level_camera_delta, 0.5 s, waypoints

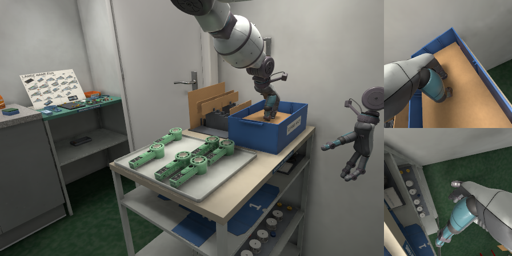R 505 448 810, -81 57 -11, 58 81 -9, 119, tips 21 -14 152, 30 130 154, 6 130 155. L 314 343 1018, -13 98 -16, -58 -20 -79, 5, tips 22 -41 151, 23 -78 154, 9 -54 92. Base. Camera 1237, -2 33 94, 100 7 0

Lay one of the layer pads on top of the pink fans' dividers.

R500500500t500500500i500500500m500500500 L500499500500500500540t499524503i497477502m500500500 B500500500
